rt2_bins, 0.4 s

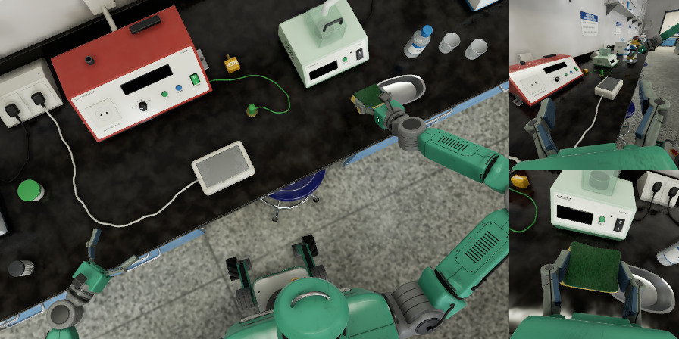R 625 -413 120, 79 13 -60, 16 -99 -1, 72. L 396 413 230, 65 -76 -7, -74 -65 18, 116. Base. Camera 265 52 1389, 19 -4 -98, -28 -96 -1

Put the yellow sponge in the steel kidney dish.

0 137 57 117 128 130 109 98 128 128 128 128 128 128 0 128 128 128
